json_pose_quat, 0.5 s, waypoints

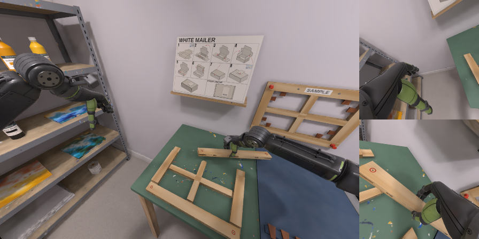R 564 -239 98, -2 2 -100, 99 10 -1, 35, tips 15 22 124, 24 72 125, 6 71 126, -10 43 56, -22 42 51. L 502 330 338, 1 0 -100, -100 0 -1, 96, tips 15 12 123, 21 -106 124, 4 -106 125, -13 -107 122, -28 -104 102. Base. Camera 112 4 590, 84 4 -54, 5 -100 0
{"right": {"position": [0.564, -0.239, 0.098], "rotation": [0.014, -0.669, -0.743, -0.004], "gripper": 0.035, "thumb": [0.015, 0.022, 0.124], "index": [0.024, 0.072, 0.125], "middle": [0.006, 0.071, 0.126], "ring": [-0.010, 0.043, 0.056], "little": [-0.022, 0.042, 0.051]}, "left": {"position": [0.502, 0.330, 0.338], "rotation": [0.004, -0.706, 0.708, -0.003], "gripper": 0.096, "thumb": [0.015, 0.012, 0.123], "index": [0.021, -0.106, 0.124], "middle": [0.004, -0.106, 0.125], "ring": [-0.013, -0.107, 0.122], "little": [-0.028, -0.104, 0.102]}, "base": [0.000, 0.000, 0.000]}

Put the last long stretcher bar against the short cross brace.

{"right": {"position": [0.632, -0.116, 0.083], "rotation": [0.012, -0.832, -0.555, -0.013], "gripper": 0.020, "thumb": [0.017, 0.044, 0.118], "index": [0.023, 0.062, 0.123], "middle": [0.006, 0.059, 0.121]}, "left": {"position": [0.502, 0.331, 0.337]}}
